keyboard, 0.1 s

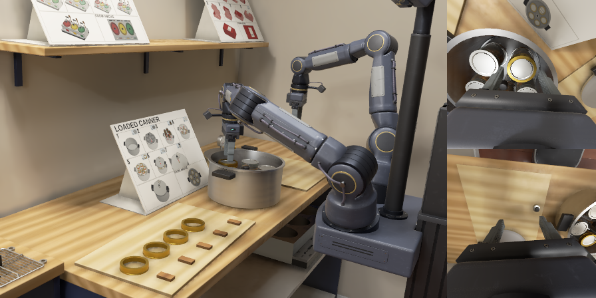R 312 382 1938, 0 100 0, -33 0 -94, 76. L 50 473 1727, 0 100 0, -13 0 99, 75. Base. Camera 613, 2 25 97, 100 -7 0

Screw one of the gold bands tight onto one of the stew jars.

L> a1
